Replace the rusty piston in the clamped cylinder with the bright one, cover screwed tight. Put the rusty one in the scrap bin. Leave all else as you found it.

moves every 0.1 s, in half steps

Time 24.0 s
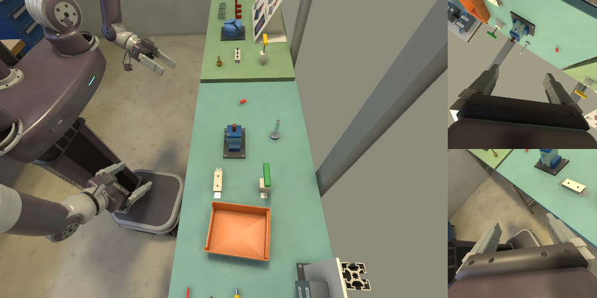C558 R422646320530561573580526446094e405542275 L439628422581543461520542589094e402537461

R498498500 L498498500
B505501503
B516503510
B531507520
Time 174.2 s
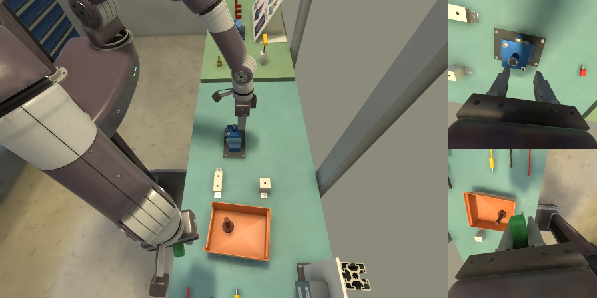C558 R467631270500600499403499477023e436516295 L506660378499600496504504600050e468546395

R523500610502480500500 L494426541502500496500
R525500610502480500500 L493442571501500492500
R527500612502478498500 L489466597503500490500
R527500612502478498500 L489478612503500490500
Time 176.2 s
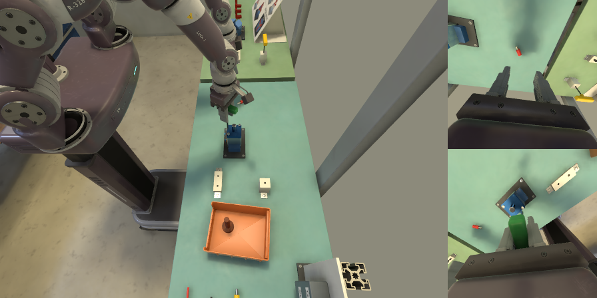C558 R492642370500600500447500415023e454528353 L502641435520598502504497600050e457524429

R496506498500496500500
hold
R498500498
hold
hold
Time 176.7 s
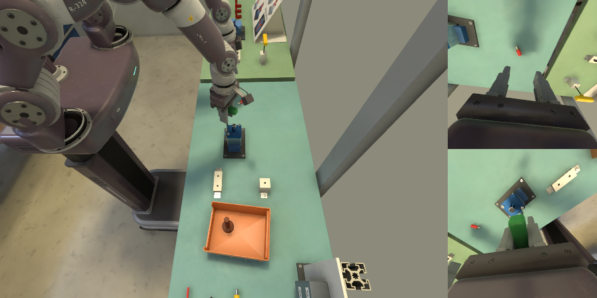C558 R492643371500600500447500415023e454529353 L502641435520598502504497600050e457524429

hold
hold
R498498496 L498498496
R497498494 L497498494
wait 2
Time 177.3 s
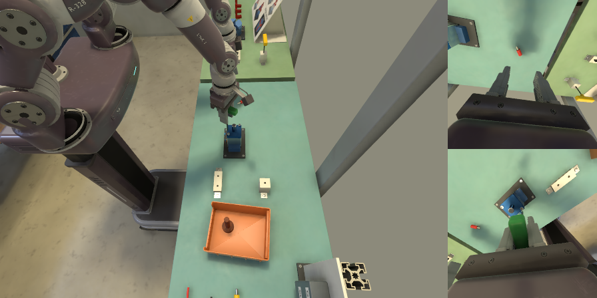C558 R492643370500600500447500415023e454529353 L502641434520598502504497600050e457524429

hold
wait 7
R498502498500486500500
R498506498500470500500
R500506498500464500500
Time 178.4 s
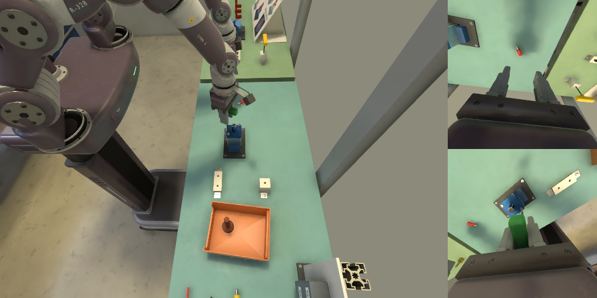C558 R492643370500600499457499410023e454529353 L502641434520598502504497600050e457524429

R500506498502466500500
R500506498502466500500
R500508498500466500500
R500508498500466500500
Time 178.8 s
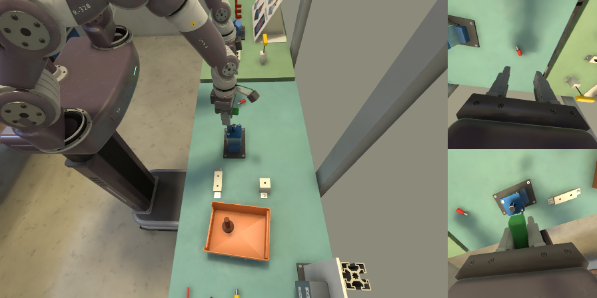C558 R492645370500600500478500402023e455531353 L502641434520598502504497600050e457524429

R498506500500468500500
R498508498500480500500
R498510498
R498510498
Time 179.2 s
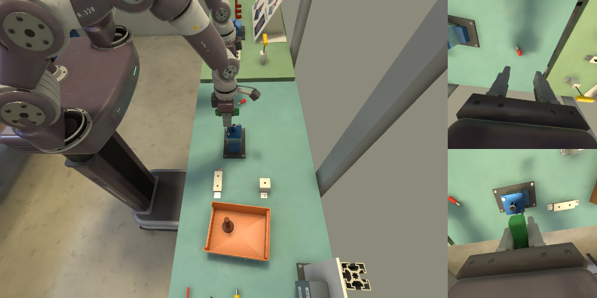C558 R492648370500600500497500400023e456533353 L502641434520598502504497600050e457524429

R498506498
hold
hold
R498500498500544498500
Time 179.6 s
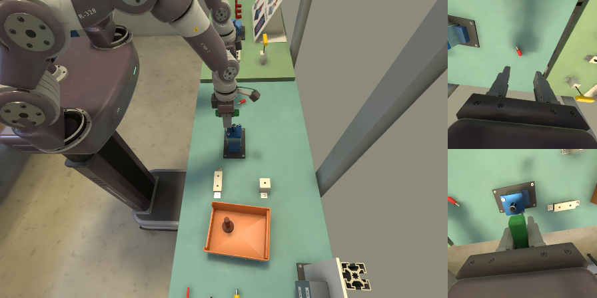C558 R492648370500600500493500400023e456533353 L502641434520598502504497600050e457524429

R498500498500588498500
R498500498500604500500
R498500498500606500500
R498500498500606500500
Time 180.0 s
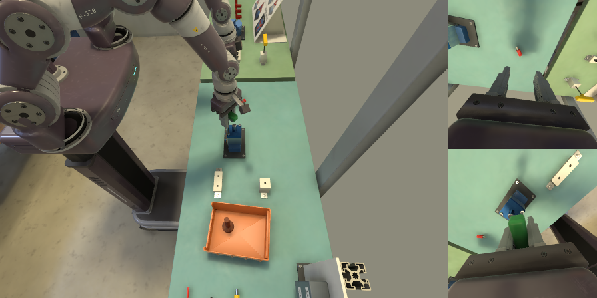C558 R492648370500600500425500434023e456533353 L502641434520598502504497600050e457524429

R498500498500606500500
R498500498500606500500
R498500498500606500500
R498500500500606500500
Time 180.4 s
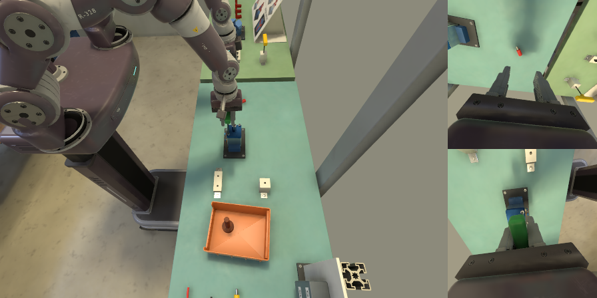C558 R492648370500600500400500506023e456533353 L502641434520598502504497600050e457524429

R498500498500606500500
R498500498500604500500
R498500498500606500500
R498500498500606500500
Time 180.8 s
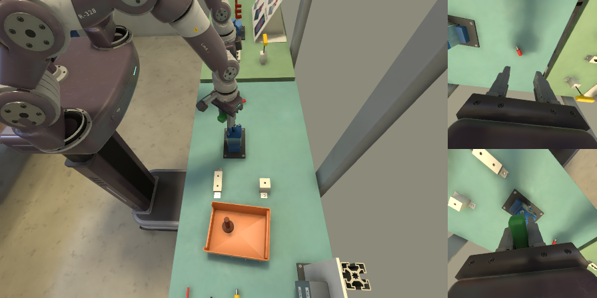C558 R492648370500600500427500568023e456533353 L502641434520598502504497600050e457524429

R498500498500606500500
R498500498500606500500
R498500498500606500500
R496500498500606498500
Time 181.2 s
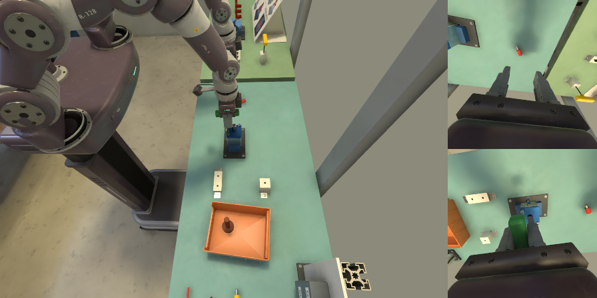C558 R492648370500600500507500600023e456534353 L502641434520598502504497600050e457524429

R496500498500606498500
R498500498500606500500
R498500498502606500500
R498500498502606500500
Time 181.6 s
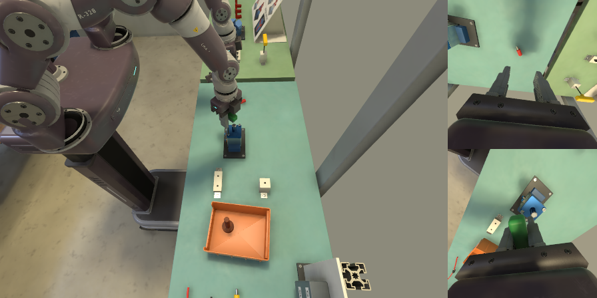C558 R492648370500600500576500565023e456533353 L502641434520598502504497600050e457524429

R496500498500604500500
R496500498500604500500
R496500498500606500500
R496502498500606500500
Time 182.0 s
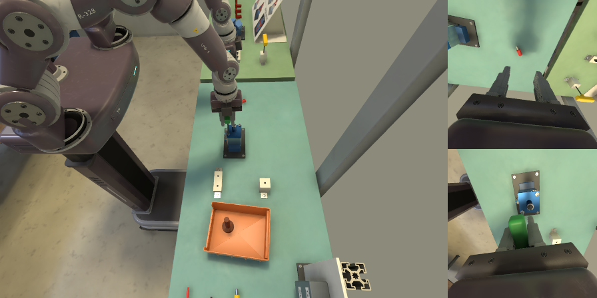C558 R492648370500600500600500492023e456533353 L502641434520598502504497600050e457524429

R496500498500598500500
R496494498500562500500
R498490498500516500500
R498488500500458500500
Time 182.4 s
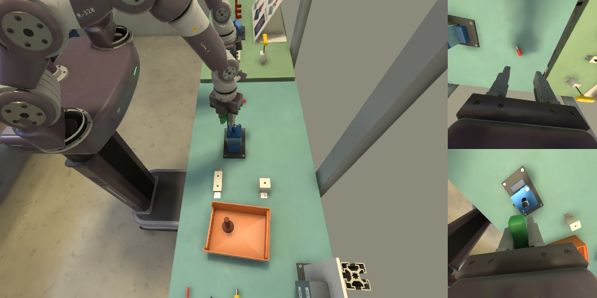C558 R492648370500600500592500462023e456533353 L502641434520598502504497600050e457524429

R498492500500414500500 L498496498
R498496498500394500500
R498498498500390502500
R500500498500390502500
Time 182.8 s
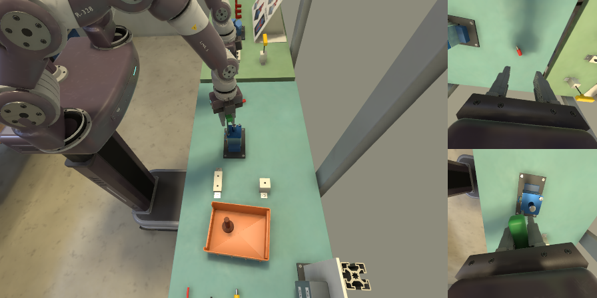C558 R492647370500600500593500538023e456532353 L502641434520598502504497600050e457524429

R500500498500390500500
R498498498502390500500
R496496498500390500500
R498498498500390500500
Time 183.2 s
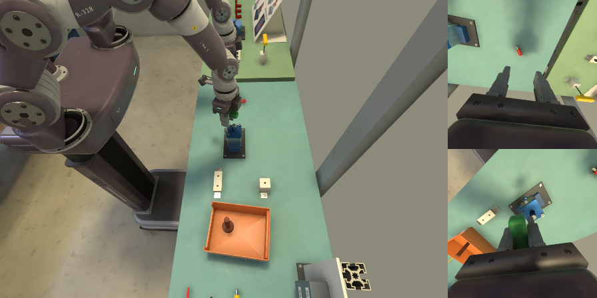C558 R492647370500600500535500594023e456532353 L502641434520598502504497600050e457524429

R498498500500390502500
R498498500500392502500
R498498498500390500500
R498498498500390500500
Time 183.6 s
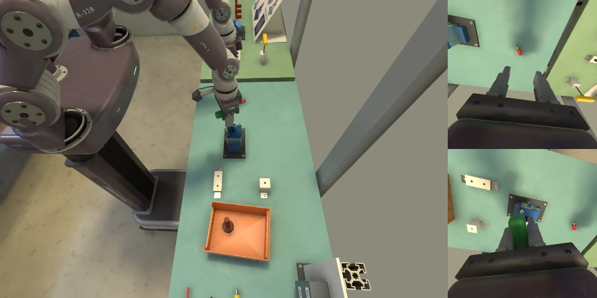C558 R492647370500600500456500590023e456533353 L502641434520598502504497600050e457524429

R498498498500390500500
R498498498500390500500
R498498498500390500500
R498498498500390500500
